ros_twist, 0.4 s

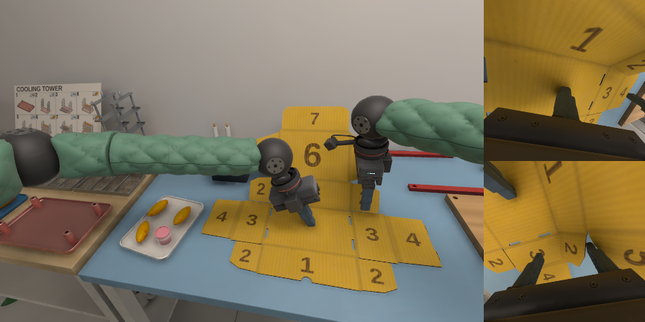R 850 -251 869, 5 -6 -100, 100 2 5, 82. L 777 -130 815, 3 -43 -90, 7 -90 43, 0. Camera 304 -144 1310, 78 30 -55, 30 -95 -9

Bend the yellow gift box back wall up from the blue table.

right_twist: {linear: {x: -0.065, y: 0.000, z: 0.004}, angular: {x: 0.00, y: -0.42, z: 0.00}}
right_gripper: {position: 0.080}
left_twist: {linear: {x: -0.001, y: 0.000, z: 0.001}, angular: {x: 0.00, y: 0.00, z: 0.00}}
left_gripper: {position: 0.000}
